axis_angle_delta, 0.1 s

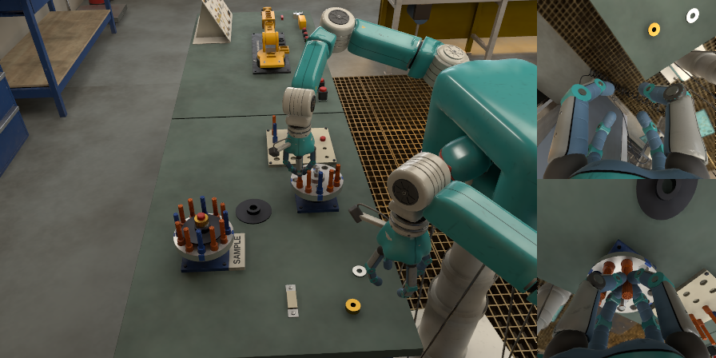R 465 -198 133, -4 -1 -100, -29 -96 2, 6, tips 0 -9 123, 11 0 123, 0 10 123, -9 0 123. L 421 296 259, 1 0 -100, 0 -100 0, 45, tips 0 29 123, 29 0 123, 0 -29 123, -29 0 123. Base. Camera 722 765 890, -14 -77 -62, -98 19 -2

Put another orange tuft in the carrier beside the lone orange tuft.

right position: 0.0 0.0 -0.4; gripper: 0.8; thumb: 0.0 -0.2 0.0; index: 0.1 0.0 0.0; middle: 0.0 0.1 0.0; ring: -0.1 0.0 0.0
left position: 0.0 0.0 0.0; gripper: 4.5; thumb: 0.0 0.1 0.0; index: 0.0 0.0 0.1; middle: 0.0 0.0 0.1; ring: 0.0 0.0 0.1
